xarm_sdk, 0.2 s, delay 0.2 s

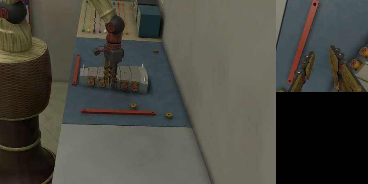R 534 -188 126, -1 1 -100, -52 86 1, 36. Base. Camera 641 -1599 935, 1 86 -51, 99 4 10
arm.set_servo_cartesian([534.4, -188.4, 125.7, 179.4, -0.1, -148.9])
arm.set_gripper_position(229)
base.move(0.0, 0.0, 0.0)

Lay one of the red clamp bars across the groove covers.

arm.set_servo_cartesian([581.1, -244.4, 88.1, 179.7, -0.2, -171.1])
